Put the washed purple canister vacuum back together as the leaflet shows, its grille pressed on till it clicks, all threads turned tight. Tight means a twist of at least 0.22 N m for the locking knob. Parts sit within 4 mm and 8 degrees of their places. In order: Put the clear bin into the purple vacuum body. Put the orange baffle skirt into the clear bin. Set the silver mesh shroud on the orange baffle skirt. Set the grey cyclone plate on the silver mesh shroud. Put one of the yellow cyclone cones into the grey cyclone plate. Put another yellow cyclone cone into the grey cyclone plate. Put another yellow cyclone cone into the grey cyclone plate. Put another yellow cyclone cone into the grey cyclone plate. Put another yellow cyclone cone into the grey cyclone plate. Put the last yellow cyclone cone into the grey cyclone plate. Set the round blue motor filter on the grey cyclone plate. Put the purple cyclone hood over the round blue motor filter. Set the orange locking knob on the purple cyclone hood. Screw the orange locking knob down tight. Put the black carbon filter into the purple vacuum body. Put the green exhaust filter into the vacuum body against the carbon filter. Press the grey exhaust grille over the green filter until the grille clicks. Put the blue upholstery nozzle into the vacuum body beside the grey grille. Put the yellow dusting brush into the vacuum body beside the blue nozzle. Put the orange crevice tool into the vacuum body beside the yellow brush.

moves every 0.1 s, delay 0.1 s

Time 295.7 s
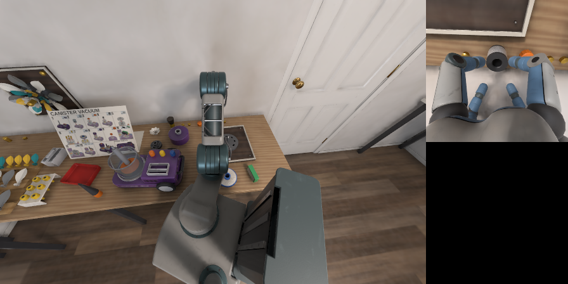C552 R497670451497598520419486557071t500455657i545500658m500545657r455500658e499572374 E431552

hold
hold
R500507499
R500516499
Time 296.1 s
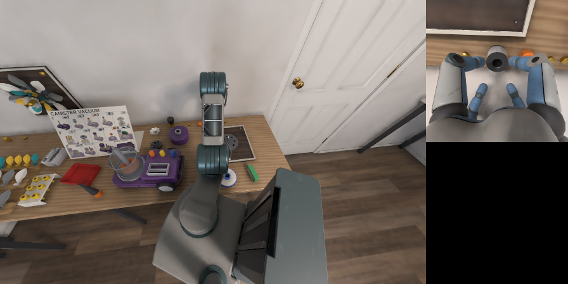C552 R497671450497598520419486557071t500455657i545500658m500545657r455500658e499572374 E431552

R500524499
R500527499
R500523500
R500516500
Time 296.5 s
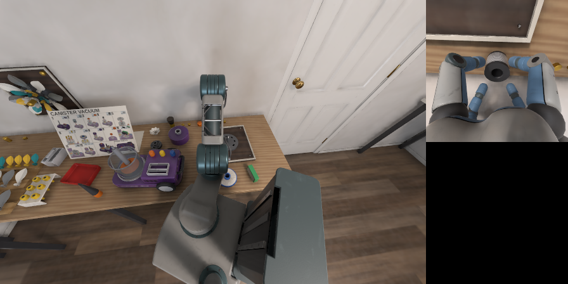C552 R497681450497598520419486557071t500455657i545500658m500545657r455500658e499576377 E431552

R500508500
hold
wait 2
Rt500505500i494500500m500495500r505500500
hold
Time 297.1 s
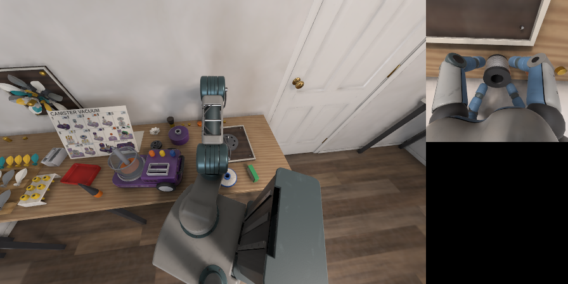C552 R497683450497598520419486557070t500455657i545500658m500545657r455500658e499577378 E431552

Rt500505500i494500500m500495500r505500500
Rt500505500i494500500m500495500r505500500
Rt500505500i494500500m500495500r505500500
Rt500505500i494500500m500495500r505500500
